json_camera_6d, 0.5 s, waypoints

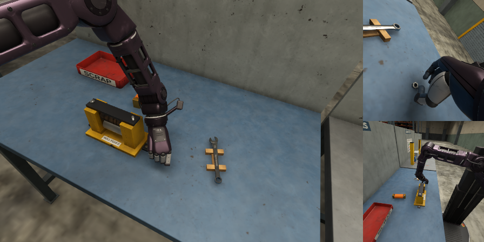R -52 114 645, -5 68 73, 23 72 -65, 8, tips 14 25 89, 15 54 90, 5 36 61, -9 34 54, -18 33 49. Base. Camera 573, 5 -69 -72
{"arm": {"position": [-0.052, 0.114, 0.645], "rotation": [0.971, -0.138, 0.195, 0.233, 0.720, -0.654], "gripper": 0.008, "thumb": [0.014, 0.025, 0.089], "index": [0.015, 0.054, 0.090], "middle": [0.005, 0.036, 0.061], "ring": [-0.009, 0.034, 0.054], "little": [-0.018, 0.033, 0.049]}, "base": [0.000, 0.000, 0.000]}

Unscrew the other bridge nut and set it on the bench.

{"arm": {"position": [-0.107, 0.021, 0.591], "rotation": [0.904, 0.341, -0.257, -0.424, 0.646, -0.635], "gripper": 0.010, "thumb": [0.014, 0.023, 0.091], "index": [0.014, 0.056, 0.092], "middle": [0.005, 0.036, 0.062], "ring": [-0.009, 0.034, 0.056], "little": [-0.018, 0.033, 0.050]}, "base": [0.000, 0.000, -0.001]}
